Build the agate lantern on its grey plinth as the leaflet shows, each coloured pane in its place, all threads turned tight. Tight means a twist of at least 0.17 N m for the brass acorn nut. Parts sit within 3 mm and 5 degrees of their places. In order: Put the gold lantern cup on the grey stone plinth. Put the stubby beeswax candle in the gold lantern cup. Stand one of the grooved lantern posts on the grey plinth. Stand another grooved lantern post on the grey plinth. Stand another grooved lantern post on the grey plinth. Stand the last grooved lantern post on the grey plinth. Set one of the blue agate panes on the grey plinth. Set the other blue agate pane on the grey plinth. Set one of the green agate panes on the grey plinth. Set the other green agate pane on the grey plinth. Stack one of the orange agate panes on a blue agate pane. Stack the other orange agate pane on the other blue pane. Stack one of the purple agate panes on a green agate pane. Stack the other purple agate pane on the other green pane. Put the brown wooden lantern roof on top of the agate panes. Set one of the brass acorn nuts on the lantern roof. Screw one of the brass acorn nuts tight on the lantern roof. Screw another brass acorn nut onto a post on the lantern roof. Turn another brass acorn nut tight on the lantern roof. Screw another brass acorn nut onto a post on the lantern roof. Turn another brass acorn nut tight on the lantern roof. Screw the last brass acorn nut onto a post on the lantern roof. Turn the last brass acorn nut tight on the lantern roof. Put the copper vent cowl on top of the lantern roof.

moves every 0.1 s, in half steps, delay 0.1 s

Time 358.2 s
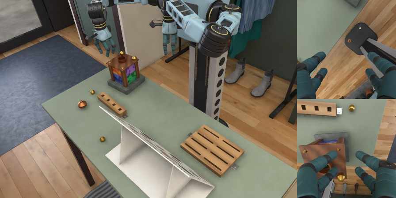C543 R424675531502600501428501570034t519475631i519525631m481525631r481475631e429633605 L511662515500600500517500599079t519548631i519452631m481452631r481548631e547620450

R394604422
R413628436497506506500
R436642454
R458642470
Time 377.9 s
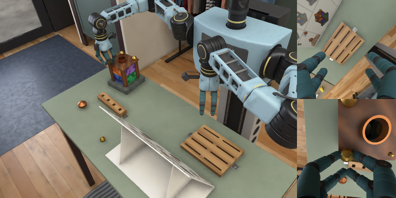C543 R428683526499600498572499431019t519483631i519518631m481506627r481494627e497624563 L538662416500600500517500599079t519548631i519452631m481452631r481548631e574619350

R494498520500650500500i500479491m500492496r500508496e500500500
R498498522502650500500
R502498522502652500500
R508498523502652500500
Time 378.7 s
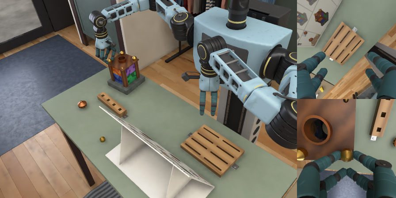C543 R428683532499600501432500426018t519483631i519518631m481506627r481494627e498623563 L538662416500600500517500599079t519548631i519452631m481452631r481548631e574619350

R495496488500412500500t500499500i500501500m500501500r500499500
R494498481500368500500t500497500i500503500m500503500r500497500e486506495
R496498478500350500500t500496499i500504500m500504500r500496500e486508495
R502498476500342500500e492506497
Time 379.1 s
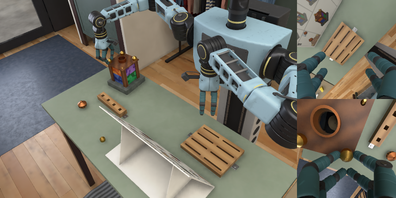C543 R427683530499600500472500404023t519481631i519520631m481508627r481492627e497623563 L538662416500600500517500599079t519548631i519452631m481452631r481548631e574619350

R506498476500340500500t500499500i500501500m500504501r500496501e492506497
R512498477500340502500m500507502r500492502e498506500
R516498479500340502500m500509503r500491503
R522498484500340502500m500508502r500492502
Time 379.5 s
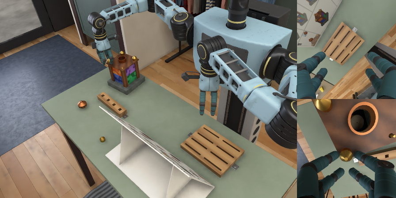C543 R428683526499600499556500417027t519479631i519522631m481513629r481486629e496624563 L538662416500600500517500599079t519548631i519452631m481452631r481548631e574619350

R525498488500340500500m500506502r500494502
R527498492500340500500e512500505
R526500496500342500500e512502505
R524500500500360500500t500499500e512504505
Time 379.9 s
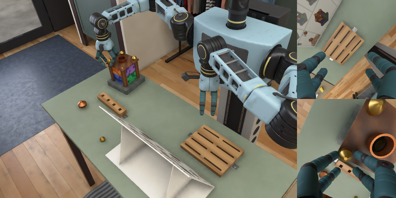C543 R431683525500600498600500492027t519479631i519522631m481520631r481480631e498624563 L538662416500600500517500599079t519548631i519452631m481452631r481548631e574619350

R520498504500386500500m500501500r500499500e512502505
R514498503500426500500e506502503
hold
hold
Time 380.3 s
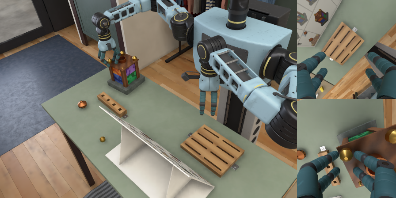C543 R434683525501600498586500551028t519478631i519522631m481521631r481479631e500624564 L538662416500600500517500599079t519548631i519452631m481452631r481548631e574619350

hold
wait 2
Rt500505500i500495500m500496500r500505500
hold
Rt500505500i500495500m500496500
